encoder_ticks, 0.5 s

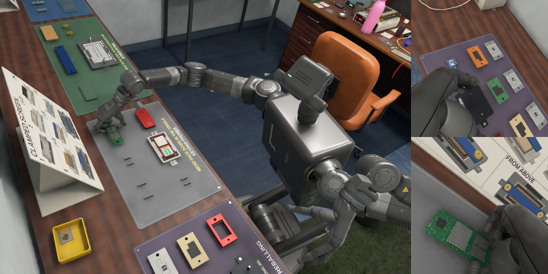R joints 87 51 -61 79 69 -69 13, 664 -339 867, 0 0 -100, 98 20 0, 29, tips 16 17 107, 16 77 108, 6 44 74, -10 40 66, -21 39 59. L joints 66 127 0 140 117 -83 144, 307 323 1105, 68 -38 -63, -11 -90 42, 96, tips 15 12 123, 21 -106 124, 4 -106 125, -13 -107 122, -28 -104 102. Torso joints 165. Base. Camera 686 520 1746, -31 -61 -73, -94 33 11
3041,2630,1349,2946,2836,1264,2194,29,16,17,107,16,77,108,6,44,74,-10,40,66,-21,39,59,2799,3495,2049,3638,3380,1102,3689,96,15,12,123,21,-106,124,4,-106,125,-13,-107,122,-28,-104,102,165,0,0,2048

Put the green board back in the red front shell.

3038,2630,1349,2946,2833,1268,2195,22,17,22,107,17,72,108,6,44,73,-10,40,66,-22,40,59,2800,3495,2048,3638,3380,1102,3689,96,15,12,123,21,-106,124,4,-106,125,-13,-107,122,-28,-104,102,165,0,0,2048
